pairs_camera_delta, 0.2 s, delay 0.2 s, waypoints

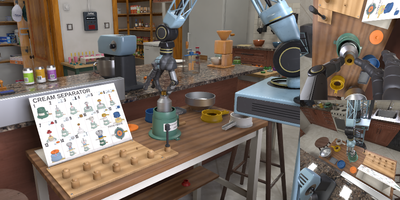R 71 -51 1413, -3 96 29, -75 -22 63, 25, tips 0 -27 175, 30 99 175, 0 22 176, -30 99 175. Base. Camera 573, -3 -96 -28

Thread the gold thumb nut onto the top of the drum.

position x=+0 y=+2 z=-2 rotation rx=+1.0 ry=+41.8 rz=+12.2 grip=-14 thumb thumb_x=+0 thumb_y=+11 thumb_z=-3 index index_x=+0 index_y=-5 index_z=+1 middle middle_x=+0 middle_y=-19 middle_z=-7 ring ring_x=+0 ring_y=+0 ring_z=+0 | base forward=+0 left=+0 turn_left=+0.0
